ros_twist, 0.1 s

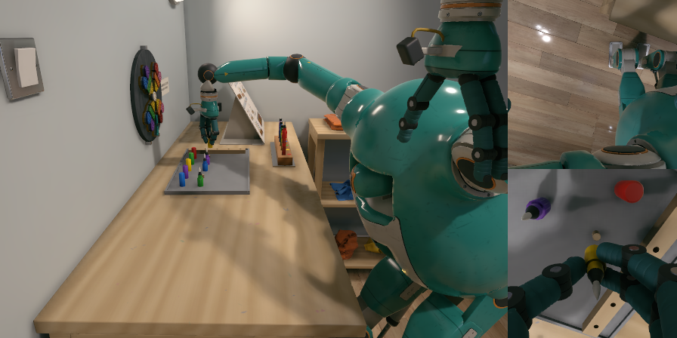R 419 -620 81, 1 -5 -100, 32 -95 5, 7, tips 0 -13 145, 12 11 146, -12 11 147. L 243 285 309, 0 0 -100, 0 -100 0, 126, tips 0 75 145, 12 -74 147, -12 -74 147. Base. Camera 580 645 441, -23 -91 -35, -97 25 0

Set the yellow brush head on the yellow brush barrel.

right_twist: {linear: {x: -0.143, y: 0.021, z: 0.172}, angular: {x: 0.04, y: 0.07, z: 0.54}}
right_gripper: {position: 0.000}
right_thumb: {thumb_x: 0.000, thumb_y: 0.000, thumb_z: 0.000}
right_index: {index_x: 0.000, index_y: 0.000, index_z: 0.000}
right_middle: {middle_x: 0.000, middle_y: 0.000, middle_z: 0.000}
left_twist: {linear: {x: 0.000, y: 0.000, z: 0.000}, angular: {x: 0.00, y: 0.00, z: 0.00}}
left_gripper: {position: 0.126}
left_thumb: {thumb_x: 0.000, thumb_y: 0.000, thumb_z: 0.000}
left_index: {index_x: 0.000, index_y: 0.000, index_z: 0.000}
left_middle: {middle_x: 0.000, middle_y: 0.000, middle_z: 0.000}
cmd_vel: {linear: {x: 0.000, y: 0.000}, angular: {z: 0.00}}
